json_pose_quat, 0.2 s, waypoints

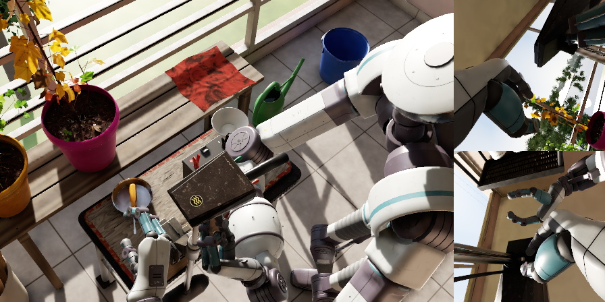R 504 221 636, 30 -71 64, 57 67 48, 7, tips 21 39 153, 24 77 155, 9 55 93. L 672 280 671, 59 -68 -45, 25 68 -69, 44, tips 22 -26 153, 30 -90 155, 6 -90 154. Camera 500 687 1633, -1 -55 -84, -100 -7 6
{"right": {"position": [0.504, 0.221, 0.636], "rotation": [0.877, 0.339, 0.257, -0.225], "gripper": 0.007, "thumb": [0.021, 0.039, 0.153], "index": [0.024, 0.077, 0.155], "middle": [0.009, 0.055, 0.093]}, "left": {"position": [0.672, 0.280, 0.671], "rotation": [0.340, -0.012, 0.850, -0.402], "gripper": 0.044, "thumb": [0.022, -0.026, 0.153], "index": [0.030, -0.090, 0.155], "middle": [0.006, -0.090, 0.154]}}

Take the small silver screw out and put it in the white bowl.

{"right": {"position": [0.508, 0.218, 0.637], "rotation": [0.874, 0.378, 0.232, -0.199], "thumb": [0.022, 0.039, 0.153]}, "left": {"position": [0.672, 0.279, 0.671], "rotation": [0.340, -0.011, 0.850, -0.403]}}
